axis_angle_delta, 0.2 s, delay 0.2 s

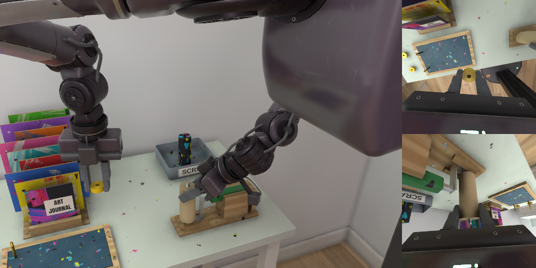R 407 82 908, 56 45 -70, -63 78 -1, 37. L 407 293 1000, 0 0 -100, -40 -92 0, 27. Base. Camera -221 408 1458, 76 -43 -48, -48 -88 3

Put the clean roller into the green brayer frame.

right position: 0.0 -0.1 -0.3; rotation: -0.03 -1.00 -0.01 0.3; gripper: 6.1
left position: 0.0 0.0 0.0; gripper: 0.0
base: 0.0 0.0 0.0
